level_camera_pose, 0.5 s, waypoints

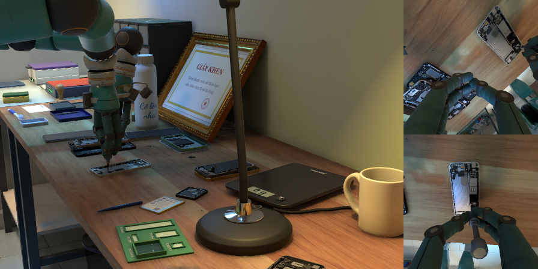R -220 334 1204, 1 100 0, 56 -1 -83, 4, tips 0 -10 145, 12 9 146, -12 13 145. L -231 335 1341, -20 95 -23, -33 -29 -90, 0, tips 0 6 145, 12 -4 146, -12 -3 146. Base. Camera 391, -1 25 97, 100 2 0
R445583551501600500556499417004t500500500i500500500m500500500 L442584585480595477467471410000t500500500i500500500m500500500 B500500500

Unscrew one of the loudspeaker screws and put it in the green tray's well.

R445584551501600500556499417000t500521489i500490496m500478489 L442584585480595476467471410000t500498499i500502499m500502500 B501500500
